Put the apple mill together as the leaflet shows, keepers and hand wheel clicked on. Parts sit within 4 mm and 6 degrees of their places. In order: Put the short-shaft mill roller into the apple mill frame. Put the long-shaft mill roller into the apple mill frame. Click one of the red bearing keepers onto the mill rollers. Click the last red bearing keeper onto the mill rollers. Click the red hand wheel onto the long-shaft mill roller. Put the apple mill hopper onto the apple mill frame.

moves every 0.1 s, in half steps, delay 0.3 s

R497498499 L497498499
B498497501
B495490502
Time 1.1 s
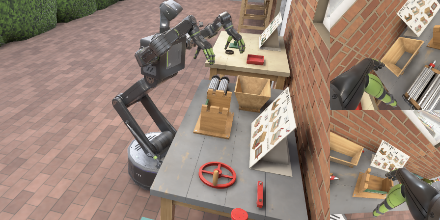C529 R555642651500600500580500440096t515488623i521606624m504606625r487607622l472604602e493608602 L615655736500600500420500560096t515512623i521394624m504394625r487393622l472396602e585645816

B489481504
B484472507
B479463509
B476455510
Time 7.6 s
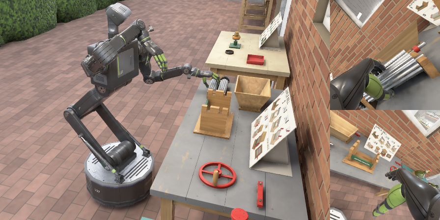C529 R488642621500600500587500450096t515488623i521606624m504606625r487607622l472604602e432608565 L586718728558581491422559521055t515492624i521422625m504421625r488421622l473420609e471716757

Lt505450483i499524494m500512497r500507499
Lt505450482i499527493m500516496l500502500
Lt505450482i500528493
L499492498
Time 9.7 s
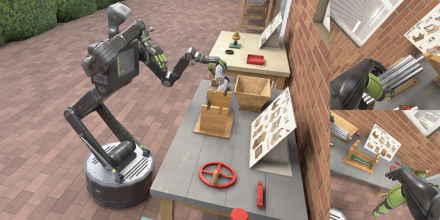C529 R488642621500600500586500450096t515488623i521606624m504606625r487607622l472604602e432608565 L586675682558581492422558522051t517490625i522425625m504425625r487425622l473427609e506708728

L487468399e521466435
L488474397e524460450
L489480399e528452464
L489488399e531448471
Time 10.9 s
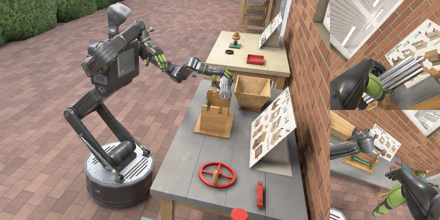C529 R488642620500600500586500450096t515488623i521606624m504606625r487607622l472604602e432608566 L583672621558581492422558522051t515490625i522425625m504424625r488424622l473427609e519686695

hold
hold
hold
hold
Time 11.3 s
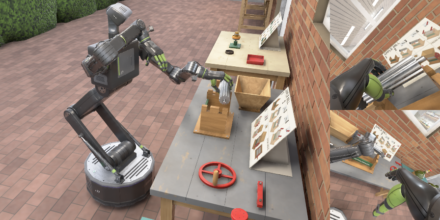C529 R488642621500600500587500450096t515488623i521606624m504606625r487607622l472604602e432608566 L583675620558581491422558522051t515490625i522425625m504424625r488424622l473427609e519687695

L495490504
L495488506
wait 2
L494490502
hold
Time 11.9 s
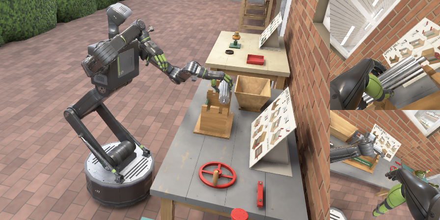C529 R488642620500600500587500450096t515488623i521606624m504606625r487607622l472604602e432608566 L583675620558581491422558522051t515490625i522425625m504424625r488424622l473427609e519687695

L494492502
L494502500492508502500
L491512499485514505500
L492520502489510504500
L494522502
L496524501
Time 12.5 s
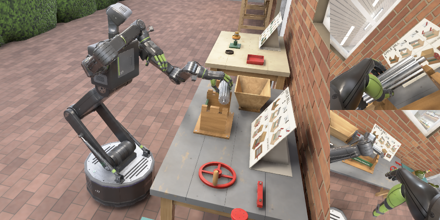C529 R488642620500600500587500450096t515488623i521606624m504606625r487607622l472604602e432608566 L583677620556581486422558523051t515490625i522425625m504424625r488424622l473427609e518690698

L496526501
L496526501
L496524501
L497522503
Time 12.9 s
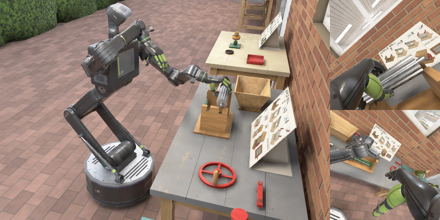C529 R488642621500600500587500450096t515488623i521606624m504606625r487607622l472604602e432608566 L582684620555581482422558523051t515490625i522425625m504424625r488424622l473427609e516694701

L497518503t504447481i498524493e497508509
L497510503e501502508
L496502501
hold
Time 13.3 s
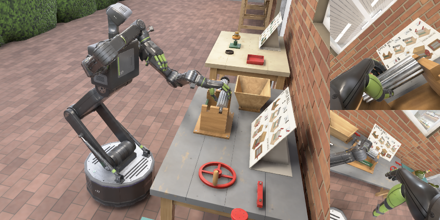C529 R488642621500600500587500450096t515488623i521606624m504606625r487607622l472604602e432608566 L582692620555582482422558523051t515490624i522425625m504424626r488424622l473427609e514697702

hold
hold
L498504501500500500500t502471495i500513497m500506498r500503499l500501500
L498506501t500501500i500501500m500501500r500501500l501500500
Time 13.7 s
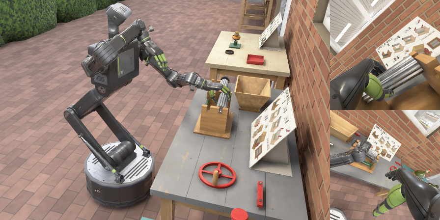C529 R488642621500600500587500450096t515488623i521606624m504606625r487607622l472604602e432608565 L583693620555581482422558523051t515490624i520425625m504424626r488424622l473427609e514697703

Lt500502500i500498500m500498500r500498500l500498500
L498506501t500504499i500496500m500496500r500496500l500496500
Lt500508499i500490500m500490500r500490500l499487500
Lt500509499i500484499m500484499r500485499l498483499
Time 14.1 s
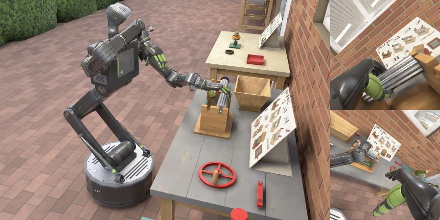C529 R487642621500600500587500450096t515488623i521606624m504606625r487607622l472604602e432608565 L583693620556581481423559523055t515492625i520423625m504423626r488423622l473426609e514697703

Lt500504500i500489500m500491500r500491500l500488499
Lt500498501i500497500m500498500r500497500l501496499
Li500503500l501500500
Lt500497500r500501500
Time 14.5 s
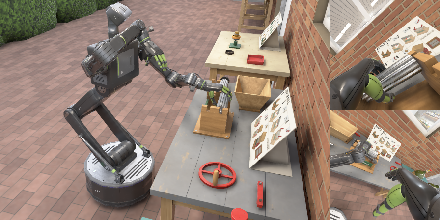C529 R488642620500600500586500450096t515488623i521606624m504606625r487607622l472604602e432608565 L582694619555581481422558523077t515500624i520408625m504409625r487409622l471409609e514697703

L499500503
Lt500499500
L500498500
L500498500
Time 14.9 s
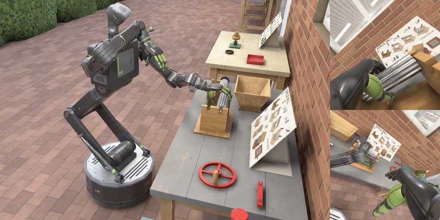C529 R488642621500600500586500450096t515488623i521606624m504606625r487607622l472604602e432608565 L582694620555581482422558523070t515496624i520411625m504411626r488410622l472409608e514697703

hold
hold
R489496478e467494488 L483472507t500503500i501496500m500496500r500497500l500497499
R478496452e438500471 L467448515
R465494431e428520460 L454432527502500499500r500497500
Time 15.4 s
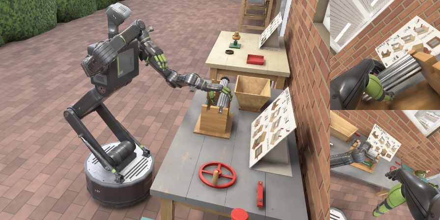C529 R488642621500600500587500450096t515488623i521606624m504606625r487607622l472604602e432608565 L583695619555581482422558523070t515496624i520411625m504411626r488410622l472409609e514697703

R462492420e425536457 L450430541504498499500
R462492413e420544460 L459436561506498498500
R463494411e420546467 L469448579506498498500
R464494413e420546473 L477460593504496499500
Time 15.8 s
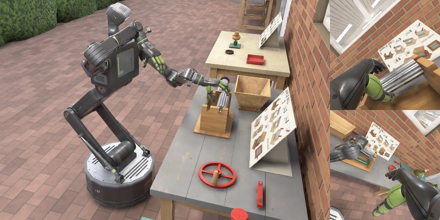C529 R483641609500600500587500450096t515488623i521606624m504606625r487607622l472604602e417611558 L575684624556581482422558523076t515498624i521408625m504407626r487407622l472406607e515696705

R462492413e422544481 L486470601504496499500
R462492413e429542487 L495482604504498501500
R462492413e432540492 L504490604504498501500
R461494412 L510500604504498499500
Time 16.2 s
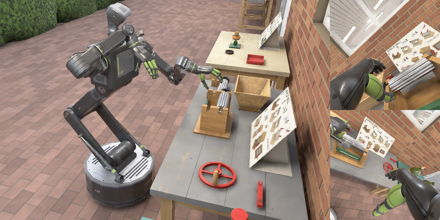C529 R475640588500600500587500450096t515488623i521606624m504606625r487607622l472604602e399622551 L569673642557581486423559523076t515498624i521407625m504407626r487407622l472406607e517696717

R461494412 L512506603504498499500
R464492413 L516514602502496499500
R465492417 L520520601
R467494424 L521524600502498499500e457486608
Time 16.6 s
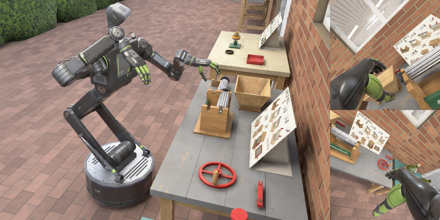C529 R466639568500600500587500450096t515488623i521606624m504606625r487607622l472604602e384631550 L570672664558581489423559524076t515498624i521407625m504407626r487407622l472406607e515697737

R471494436 L523528598
R477494448 L524534595
R483496461 L525538591500498500500
R487496473 L529542590
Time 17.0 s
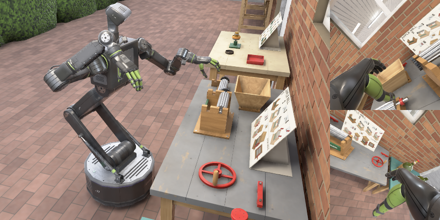C529 R459638550501600500587500450096t515488623i521606624m504606625r487607622l472604602e377636551 L574677687558581491423559524076t515498624i521407625m504407626r487407622l472406607e505695760

R493498483 L530544587
L531550583500498500500
R500498500 L533554576
L533556563e466504517
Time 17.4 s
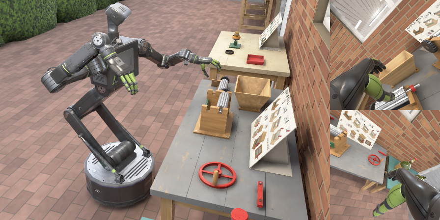C529 R455637542501600500587500450096t515488623i521606624m504606625r487607622l472604602e375637552 L580687707558581491422559523076t515498624i521407625m504407626r487407622l472406607e491692776

L532554549498498501500e480504509
L530546528e492510496
L526538510e503512489
L519526500e505510490
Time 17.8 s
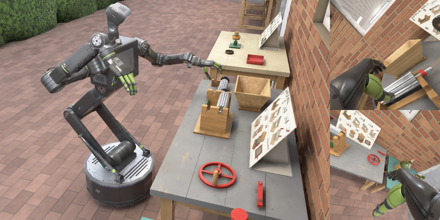C529 R455637542500600500587500450096t515488623i521606624m504606625r487607622l472604602e375637552 L587699722558581491422558522076t515498624i521407625m504407626r487407622l472406607e484692780

L510514499
L504504501
L502500499
hold
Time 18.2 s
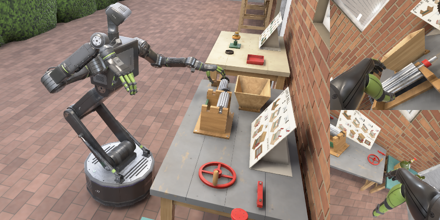C529 R455637542501600500587499450096t515488623i521606624m504606625r487607622l472604602e375637552 L592706725558581491422558522076t515498624i521407625m504407626r487407622l472406607e484694778

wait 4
L499500498
hold
hold
hold
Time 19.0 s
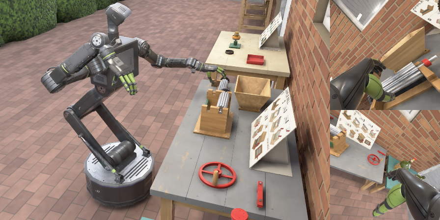C529 R455637542500600500587500450096t515488623i521606624m504606625r487607622l472604602e375637552 L592707724558581491422558522076t515498624i521407625m504407626r487407622l472406607e485694778

L512512498t500495500i500507500m500505500r500504500l500504502
L522526495
L526532496i500506500m500505500r500504500
L524530497502500499500t500496500i500506500m500505500r500504500l500506501
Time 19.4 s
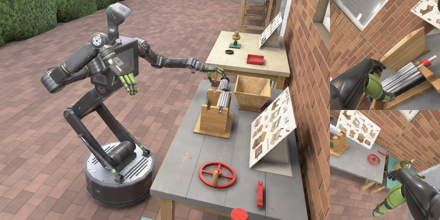C529 R455637542501600500587500450096t515488623i521606624m504606625r487607622l472604602e375637552 L593707724558581491422558522076t515498624i521408625m504407626r487407622l472406607e485695778

L522530497t500496500i500506500m500505500r500504500
L522528497t500496500i500506500m500505500r500505500l500505500
L518522498t500496500i500505500m500505500r500505500l500503500
L512514498t500496500i500505500m500505500r500505500l500504500
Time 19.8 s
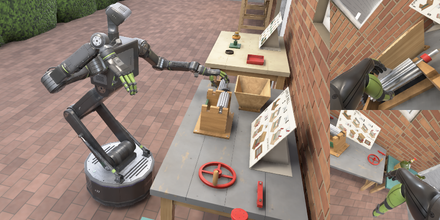C529 R455637542500600500587500450096t515488623i521606624m504606625r487607622l472604602e375637552 L598714723558581492422558522063t515493624i521417625m504414626r488413622l472413610e487697774

L506508500t500501500i500501500m500505500r500505500l500504500
L502504499i500499500m500506500r500505500l500504500
Lm500502500r500505500l500504500
Lt501480498i499509499m500504498r500506500l500505500
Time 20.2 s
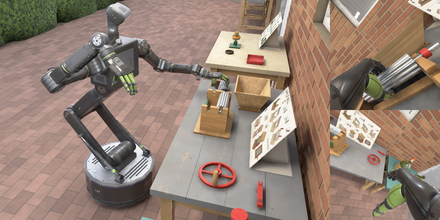C529 R455637542501600500587500450096t515488623i521606624m504606625r487607622l472604602e375637552 L602719723558581492422558522055t515491624i521422625m504421626r488419622l472419610e490699770

Lt503461492i499519497m500509497r500505499
Lt505449484i499526494m500514496r500507498
Lt505451484l500502500
Lt505450483i499528493m501516496
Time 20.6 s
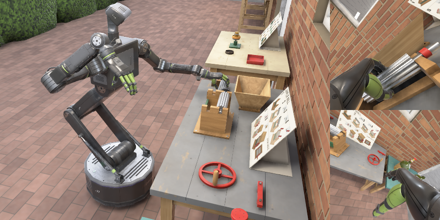C529 R455637542500600500587500450096t515488623i521606624m504606625r487607622l472604602e375637552 L602719723558581492422558523051t515489624i521423625m504422625r487422622l472424609e490699770

L500494500
L500472500l500502500
L499442496t505450482r501507499
L489408485
R493498498500500500500 L476390470i500526493l500502500
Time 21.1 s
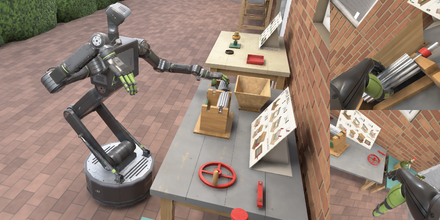C529 R456637542500600500587500450096t515488623i521606624m504606625r487607622l472604602e375637552 L602719723557582492421557523051t515489625i520424625m504423625r487423621l472425609e490698771

L461390451
L455396437t509447482i500522494m500512497l500503500e527484493
L453410431e531490484
L455422430t505446481i500523493l500503500e536496474
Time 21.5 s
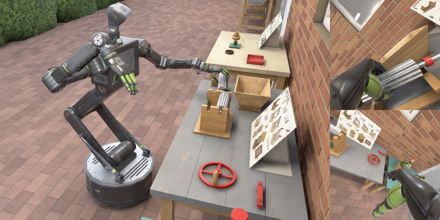C529 R456637542500600500587500450096t515488623i521606624m504606625r487607622l472604602e375637552 L598701717558581492422558523051t513491625i521426625m504425625r488424621l473425609e493694773

L456428428e542500461
L454432427e546502452
L454436422e548504441
L454442416t503447482i499524493e550504427
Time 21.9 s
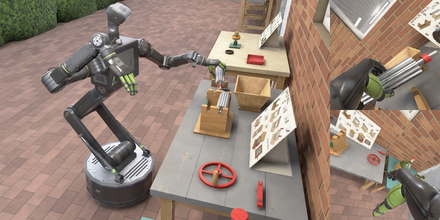C529 R456637541500600500587500450096t515488623i521606624m504606625r487607622l472604602e375637552 L589685701558581492422558522051t516491625i521425625m504425626r488425621l472427609e501693767

L458446413e551502417
L459450412e547500410
L461454410e542496403
L462458407e537494398
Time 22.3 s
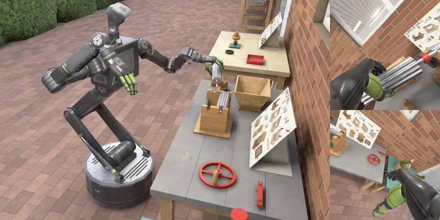C529 R456637541500600500587500450096t515488623i521606624m504606625r487607622l472604602e375637552 L580674683558581492422559522051t516491625i521425625m504425626r488425621l472427609e512694751

L466464406498502501500e530488398
L470470405e521486401
L473474402e515484401
L475480401t502447481r500504500e507482403
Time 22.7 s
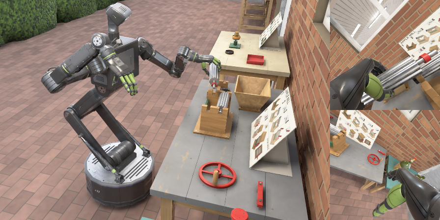C529 R455638541500600500587500450096t515488623i521606624m504606625r487607622l472604602e375637552 L573667662558581492422558522051t516491625i521425625m504425626r488425621l472427609e519693729

L477488402e499484410
L482496405e493486418
L488510416e488492435
L491520432e487498452
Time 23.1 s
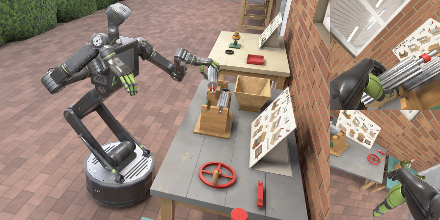C529 R455637541500600500587500450096t515488623i521606624m504606625r487607622l472604602e375637552 L568665640558581491422558522051t516491625i521425625m504425626r488425622l472427609e521690708

L494528460e488508476
L496530482t501447482r500505499e489514493
L499520496e492512502
L496508501e494506502
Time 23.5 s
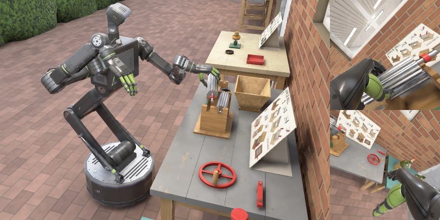C529 R455638541500600500587500450096t515488623i521606624m504606625r487607622l472604602e375637552 L566671624558581491422559523051t516491625i521425625m504425626r488425622l472427609e518690698

L497498503e498502501
L497496503
hold
hold
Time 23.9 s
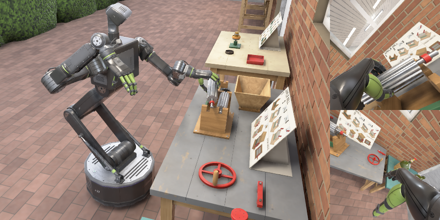C529 R455637541500600500587500450096t515488623i521606624m504606625r487607622l472604602e375637552 L566675623558581491422559522051t515491625i521425625m504425626r487425622l472427609e517692698

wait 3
L495488506
L494488506
L495490506
hold
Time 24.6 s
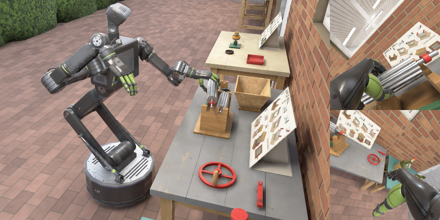C529 R455638541500600500587500450096t515488623i521606624m504606625r487607622l472604602e375637552 L567676623558581491422559523051t515491625i521425625m504425626r487425622l472427609e517692699

hold
L497484503494506502500
L497480505487512504500
L501486508481516506500
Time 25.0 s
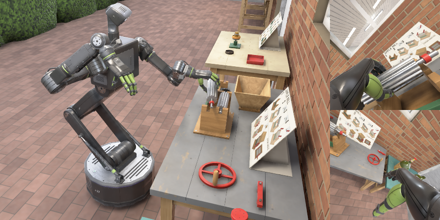C529 R455638541500600500587500450096t515488623i521606624m504606625r487607622l472604602e375637552 L566676624558581491422559522051t515491625i521425625m504425626r487425622l472427609e517692699

L501494508481516506500
L500498506488510502500
L499498503494504500500
L496498501
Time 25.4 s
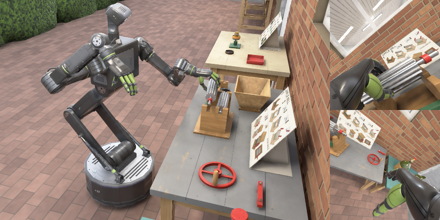C529 R455637541500600500587500450096t515488623i521606624m504606625r487607622l472604602e375637552 L567675623553581476422558524051t514491625i521425625m504425626r487425622l472426610e516695704

hold
hold
hold
L497508503
